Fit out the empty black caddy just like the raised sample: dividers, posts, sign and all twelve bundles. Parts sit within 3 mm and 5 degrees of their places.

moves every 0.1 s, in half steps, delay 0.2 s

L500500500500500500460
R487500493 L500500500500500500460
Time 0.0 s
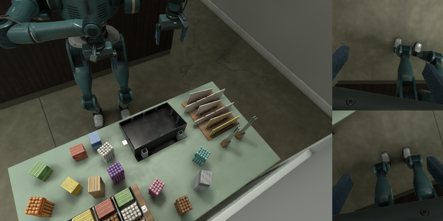C557 R447673413501600500404501471110e372630407 L521657449500600500404500471110e537599523

R464500482 L500500500500500500460
R437500470 L500500500500500500460
R418500460 L498500500500500500460
R408500455 L500500500500500500460
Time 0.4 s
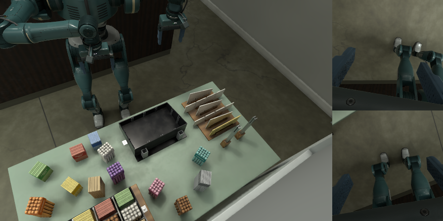C557 R440673409501600500404501471110e365630406 L521657449500600500404500471083e537599523

R406500455 L500500500500500500460
R406500455 L500500500500500500460
R404500452 L500500500500500500466
R406500453
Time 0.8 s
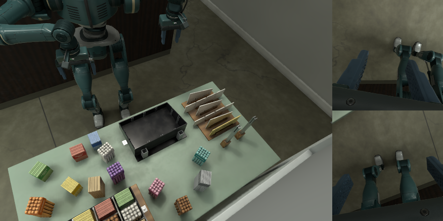C557 R423673400501600500404501471110e351632407 L521657449500600500404500471052e537599523

R404500452
R406500455
R406500455
R410500455e443502531
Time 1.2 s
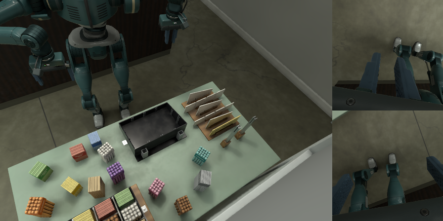C557 R400673389501600500404501471110e330635413 L521657449500600500404500471022e537599523

R414500455e451498529
R429500465
R452500475
R473500485
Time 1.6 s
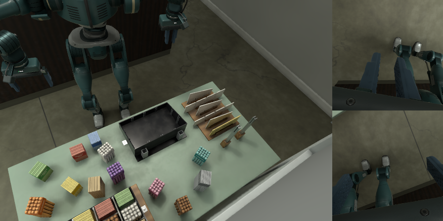C557 R384673381501600500404501471110e321635418 L521657449500600500404500471022e537599523

hold
hold
hold
hold
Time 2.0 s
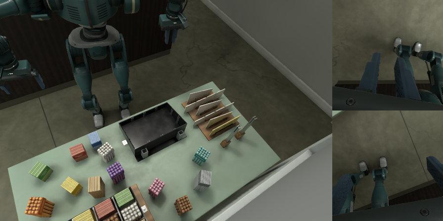C557 R379673378501600500404501471110e318635420 L521657449500600500404500471022e537599523

hold
R500494500e500492500 L500494500e500492500
R500480500e500478500 L500480500e500478500
R500462500e500462500 L500464500e500464500
R500454500e500456500 L500454500e500456500
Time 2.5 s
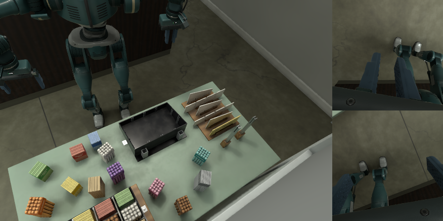C557 R379671378501600500404500471110e318633420 L521656449500600500404500471022e537597523

R500454500e500454500 L500452500e500454500
R500464500e500460500 L500462500e500460500
R500478500e500476500 L500478500e500474500
Le500492500
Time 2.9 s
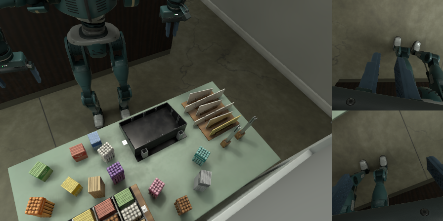C557 R379663378501600499404501471110e318626420 L521647449500600500404500471022e537590523

hold
hold
hold
hold
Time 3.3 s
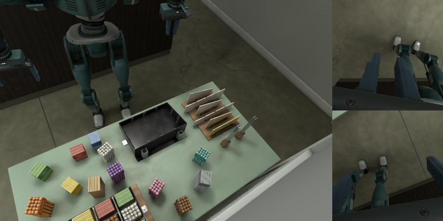C557 R379661378501600500404501471110e318623420 L521645449500600500404500471022e537587523

B503502500
B511506501
B522513502
B533519502
B542525502
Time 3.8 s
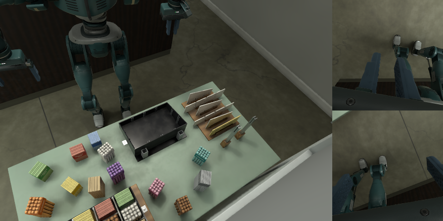C557 R380661377501600499404501471110e319623418 L522645449500600500404500470022e538587522

B550529503
B554531504
B556532504
B557533504
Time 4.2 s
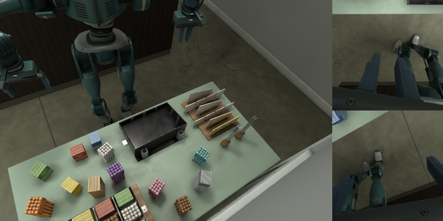C557 R398661361501600499404501470110e339623400 L539645434500600500405500470022e557587505

B555532504
B549529503
B542524502
B534519502
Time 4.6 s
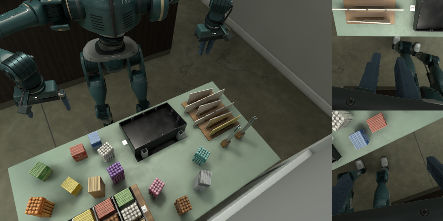C557 R418661345501600500405501469110e356623385 L558645419500600500405500469022e572587492

L496498502 B524514502
B513508501
hold
hold
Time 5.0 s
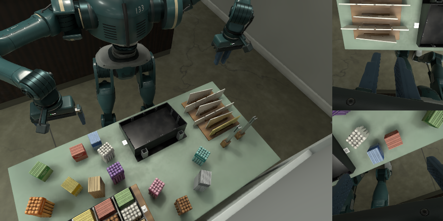C557 R432661332501600500405500469110e369623373 L571645407500600500405500468022e585587482

hold
hold
hold
hold
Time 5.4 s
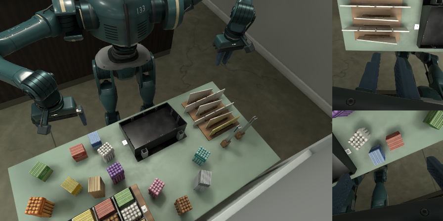C557 R432661332501600499405501469110e370623372 L572645407500600500405500468022e586587481

hold
hold
L502500500
L508502503
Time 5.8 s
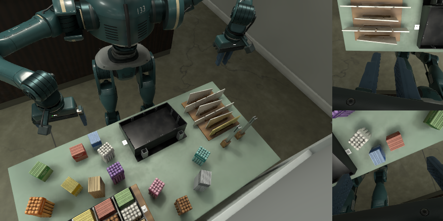C557 R432661332501600500405501469110e370623372 L572645407500600500405500468022e586587481

L518504506498500500500e503506512
L525506509496500500500e502510518
L531508511496502502500e504514522
L539512514496502502500e505518527
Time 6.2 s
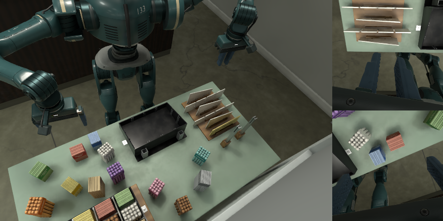C557 R432661332501600500405501469110e370623372 L575646408500600499405500468022e586588482

L545516516494502501500e507522531
L548520519494504501500e509528533
L550526521494506501500e509532533
L550534523496508502500e511538533
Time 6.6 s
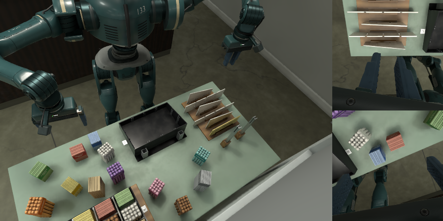C557 R432661332501600500405501469110e370623372 L583649411498600495405497469022e588591488

L548542523496510502500e511544531
L544548522494514503500e511548529
L538556520494516503500e512554525
L531562515496520504500e512556517
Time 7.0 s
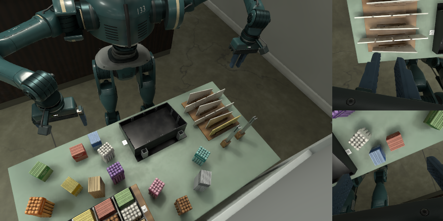C557 R432661332501600500405501469110e370623372 L595658416495599490403493478022e590603497

L521568510498524504500e513560509
L514572503496528504500e512558503
L506576497496532502500e513560495
L499576490498534502500e515562487
